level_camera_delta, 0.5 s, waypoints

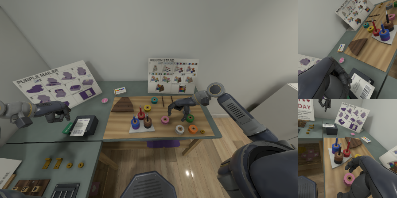R 158 488 316, -22 91 -34, -84 0 54, 62, tips 16 8 124, 24 85 125, 6 86 126, -10 41 65, -22 40 58. L -406 430 263, 0 100 0, -44 1 -90, 0, tips 21 -44 80, 18 -48 124, 6 -44 75, -10 -40 66, -23 -38 59. Base. Camera 641, 0 73 68, 100 0 0

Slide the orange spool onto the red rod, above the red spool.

R631555484500517500501t500500500i500500500m500500500r500499501l500500501 L500500500t500500500i500500500m500500500r500500500l500500500 B500500500
